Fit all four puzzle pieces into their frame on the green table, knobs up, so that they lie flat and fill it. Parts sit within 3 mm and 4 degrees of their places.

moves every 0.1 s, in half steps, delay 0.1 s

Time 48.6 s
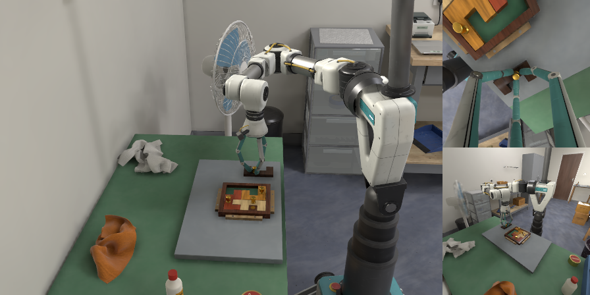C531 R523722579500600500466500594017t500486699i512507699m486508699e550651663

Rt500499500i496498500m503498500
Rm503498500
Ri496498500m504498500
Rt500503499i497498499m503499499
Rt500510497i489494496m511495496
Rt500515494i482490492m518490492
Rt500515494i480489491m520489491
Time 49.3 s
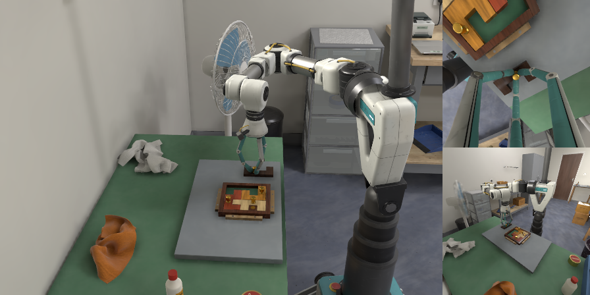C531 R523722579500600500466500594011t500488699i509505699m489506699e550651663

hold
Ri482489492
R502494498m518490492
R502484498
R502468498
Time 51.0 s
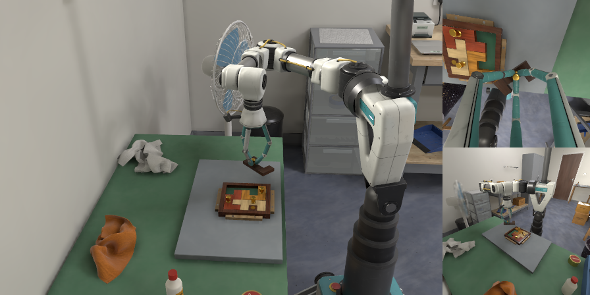C531 R520709572500600500554500584008t500490698i508505698m490505698e541645657

R491498467500616500500
R493496464500616500500i481490492m519491492e476496476
R493496464500616502500e478492478
R493496464500618502500e478494478
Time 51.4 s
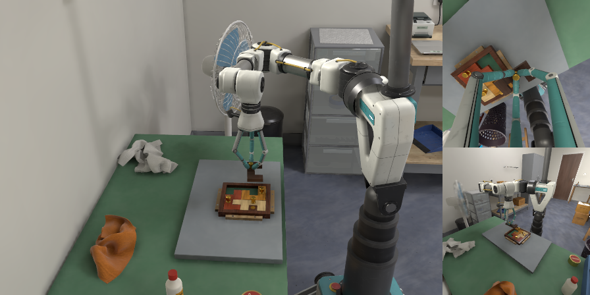C531 R518709566500600500596500529008t500490698i508505698m490505698e536645652

R493498466500618500500e480498478
R491498467500616500500e480498478
R491498465500616500500
R491498467500612502500
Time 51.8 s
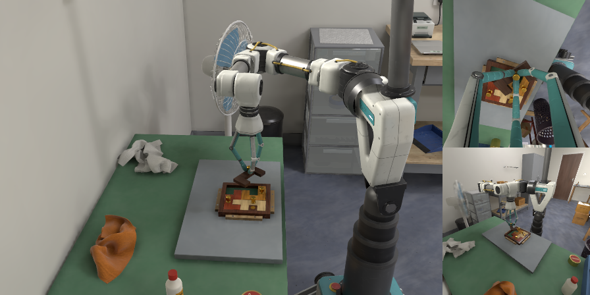C531 R517709560500600500592500461008t500490698i508505698m490505698e531644647

R493498468500606502500
R494502474500588500500
R496508480500566500500
R499518488500540500500
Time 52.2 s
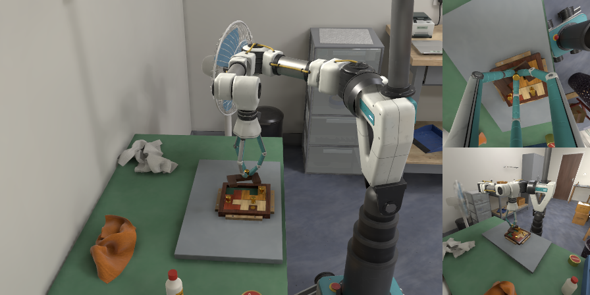C531 R515709555500600500551500414008t500490698i508505698m490505698e527644642

R501526494500520500500
R502530496
R502526498
R502518498
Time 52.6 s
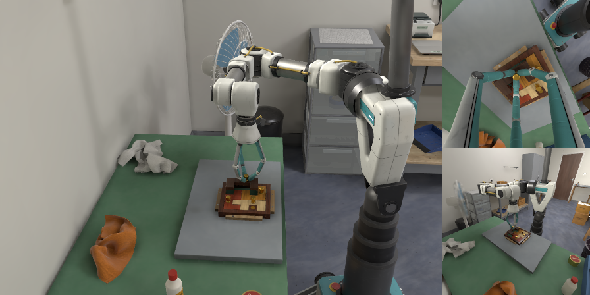C531 R514713554500600500535500406008t500490698i508505698m490505698e527646641

hold
hold
hold
hold
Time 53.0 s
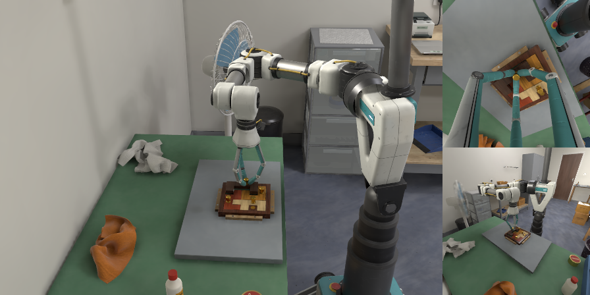C531 R514716554500600500535500406008t500490698i508505698m490505698e527647641

R502500498500502500500
R502502498500504500500i481491492
R502504498
R502508498e505498508
R502510498
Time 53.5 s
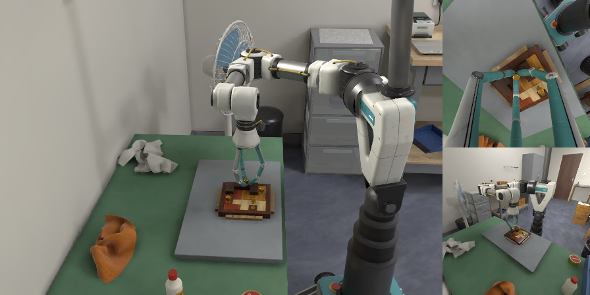C531 R514717554500600500533500406008t500490698i508505698m490505698e527648641

R502512498
R502512498
R502512498
R502510498
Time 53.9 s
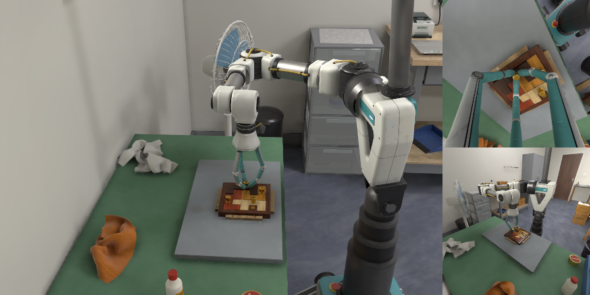C531 R514719554500600500533500406008t500490698i508505698m490505698e527648641

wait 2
R502500500t500510497i484493494m516493494
Rt500504499i494497498m506497498
R502498498t500499500i501500500m499500500
R502496498t500499500i501501500m499501500
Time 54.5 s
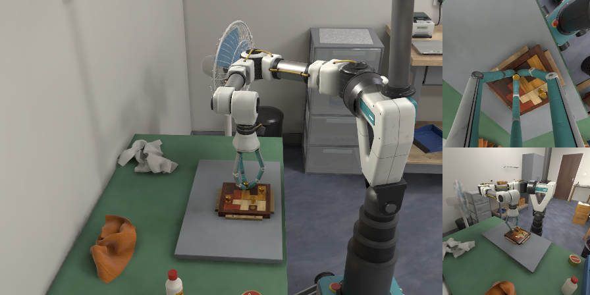C531 R514720554500600500533500406011t500488698i509506698m489506698e527649641

R502492498t500498500i502501500m499501500
R502486498t500498500i502501500m498501500
R504472498t500495500i505503500m496502500
R504458500498500500500t500488500i512507500m489506500
R508446501490500503500t500484501i515508501m486508501
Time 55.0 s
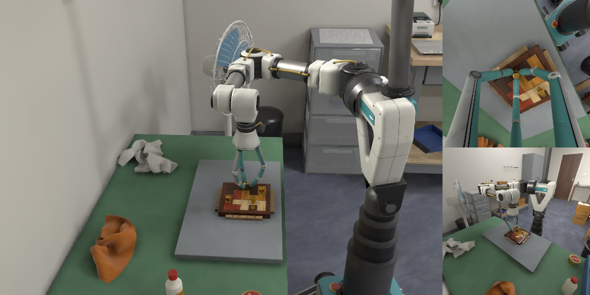C531 R514717554500600500533500406019t500484698i513508699m486508698e527648641

R512438505481500508500t500483501i516509501m485509501
R521434510461500516500
R529434515444500521500t500494500
R538438519432500524500
